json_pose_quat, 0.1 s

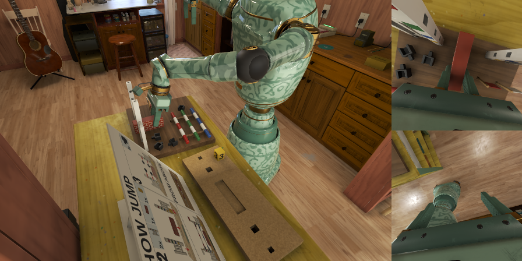R 337 -237 286, 0 0 -100, 0 -100 0, 110. L 619 195 50, 27 3 -96, 10 -99 0, 27. Base. Camera 675 860 559, -24 -72 -65, -95 32 -1
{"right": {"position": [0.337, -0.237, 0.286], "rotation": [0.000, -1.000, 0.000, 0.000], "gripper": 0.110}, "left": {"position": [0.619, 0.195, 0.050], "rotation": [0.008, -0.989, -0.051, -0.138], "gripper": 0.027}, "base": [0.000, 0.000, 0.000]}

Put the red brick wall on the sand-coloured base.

{"left": {"position": [0.618, 0.195, 0.057], "rotation": [0.008, -0.989, -0.051, -0.139], "gripper": 0.000}}
